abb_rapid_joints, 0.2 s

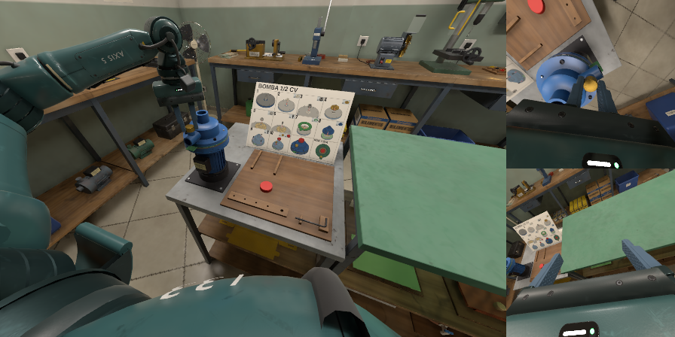R joints 104 121 -37 111 -63 93 10, 214 -502 483, 86 4 -50, -3 -99 -14, 110. L joints 110 62 -95 91 -79 103 -105, 464 361 255, -1 -1 -100, -70 72 0, 25. Torso joints 323. Base. Head 20 42. Camera 107 29 497, 69 26 -67, 35 -94 0
T_ROB_R: MoveAbsJ [104.4,120.6,-36.8,111.5,-63.4,92.7,10.1], vmax, fine, tool0;
T_ROB_R: g_MoveTo 110.0;
T_ROB_L: MoveAbsJ [110.1,61.9,-94.5,91.3,-79.3,103.0,-105.4], vmax, fine, tool0;
T_ROB_L: g_MoveTo 24.6;
Set_torso [323.1];
Set_base [0.0,0.0,0.0];
Set_head [20.3,42.5];

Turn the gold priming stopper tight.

T_ROB_R: MoveAbsJ [104.4,120.6,-36.9,111.6,-63.5,92.6,10.1], vmax, fine, tool0;
T_ROB_L: MoveAbsJ [110.4,62.0,-95.1,91.4,-79.2,102.4,-127.6], vmax, fine, tool0;
T_ROB_L: g_MoveTo 0.0;
Set_base [0.0,-0.1,0.0];
Set_head [20.2,42.4];
